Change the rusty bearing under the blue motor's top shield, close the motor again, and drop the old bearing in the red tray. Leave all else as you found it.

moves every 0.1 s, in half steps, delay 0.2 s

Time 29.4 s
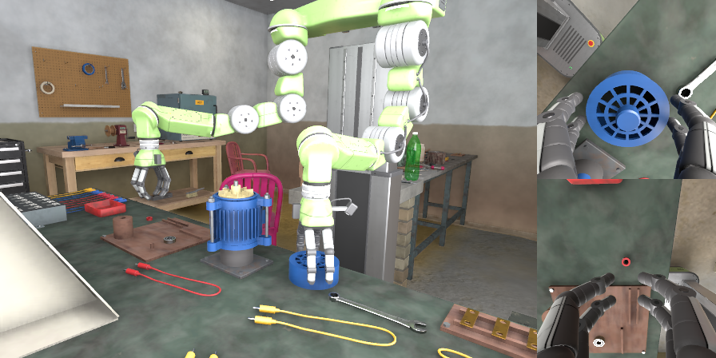C511 R404561528500600499563500578032t519476647i518524647m482524647r482476647e478502551 L525579428500600500507500400122t518569646i518431646m482431647r482569647e578518485

R557426444498490496500
R565438437498488496500
R569448433498488496500
R573458428498490493500
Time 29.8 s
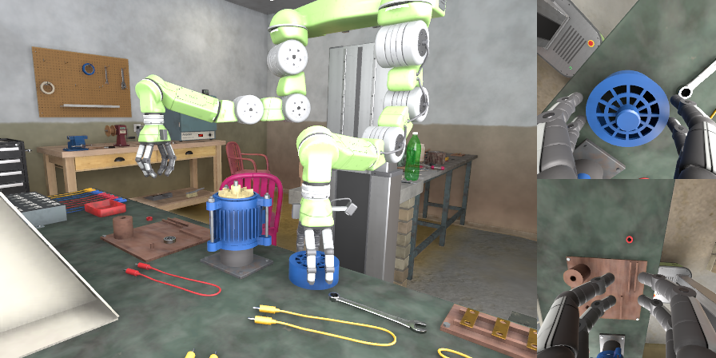C511 R413543519502600498558501582032t519476647i518524647m482524647r482476647e483494549 L525579428500600500507500400122t518569646i518431646m482431647r482569647e578518485

R574466427498490493500
R576474425498490496500
R576478425498492496500
R577482424498492496500
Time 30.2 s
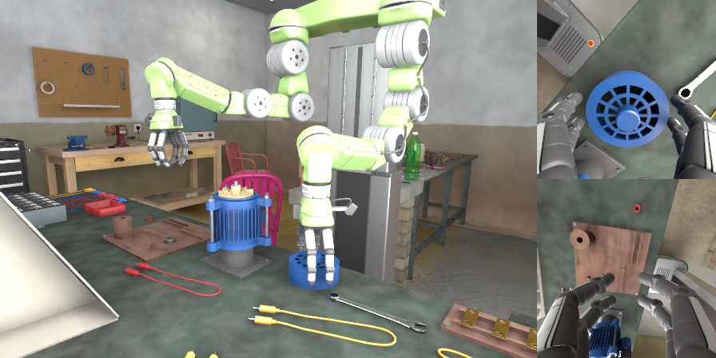C511 R429533503505600497551500586032t519476647i518524647m482524647r482476647e489489545 L525579428500600500507500400122t518569646i518431646m482431647r482569647e578518485

R577486424497492497500
R577492427497492497500
R578494425497492495500
R577494424498492496500
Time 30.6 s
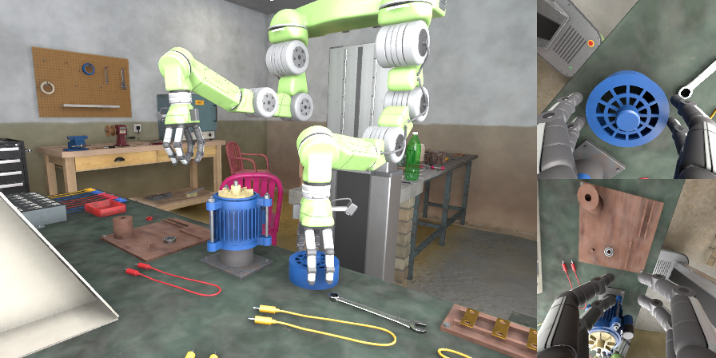C511 R445529486507600497545500589032t519476647i518524647m482524647r482476647e493489540 L525579428500600500507500400122t518569646i518431646m482431647r482569647e578518485

R576496425498492496500
R576498425497492497500
R576498425497492497500
R576498425497492497500e514494456
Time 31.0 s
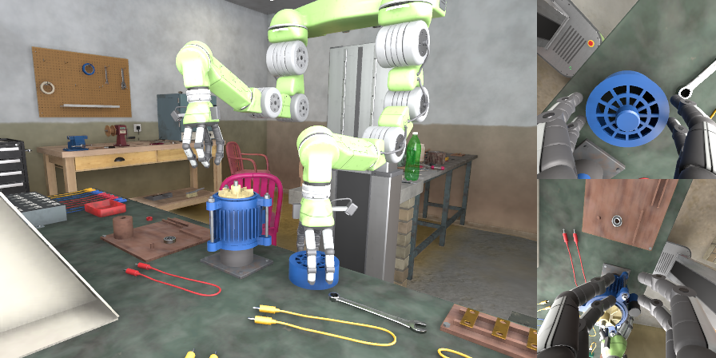C511 R461529470510599497540499592032t519476647i518524647m482524647r482476647e496490533 L525579428500600500507500400122t518569646i518431646m482431647r482569647e578518485

R574502427498494496500e514486456
R566516436498494496500e513500458 Le498496499
R553532448497494497500e506506478 Le497508497
R531540471496496499500
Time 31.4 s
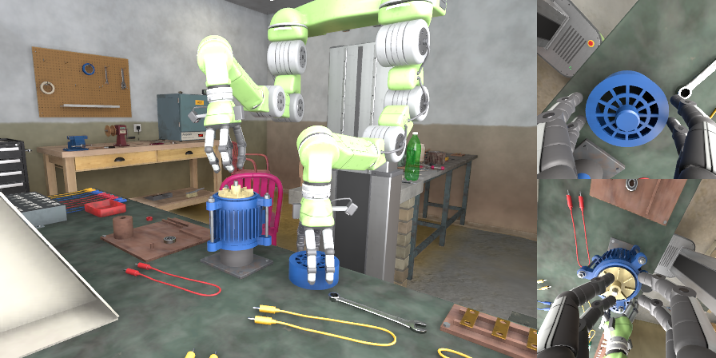C511 R478529453512599497534499594032t519476647i518524647m482524647r482476647e499488523 L525579428500600500507500400122t518569646i518431646m482431647r482569647e578517485

R509538492
R499526504
R498512506498500499500
R499506504
